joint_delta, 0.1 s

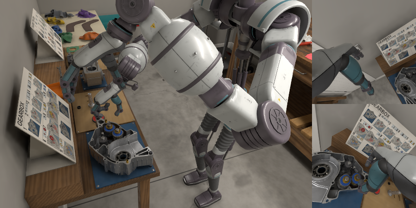R joints 59 26 -65 105 25 -87 64, 675 15 173, 0 0 -100, 100 0 0, 34, tips 23 18 145, 25 91 136, 8 54 93. L joints 75 46 -36 100 54 -100 33, 730 302 520, 0 0 -100, -100 0 0, 119, tips 22 14 152, 30 -130 154, 6 -130 154. Torso joints 568. Base. Camera 773 870 895, -29 -74 -61, -94 35 3

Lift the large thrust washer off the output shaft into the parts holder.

R500500500501500500500491t500509488i500498500m500500500 B500500500
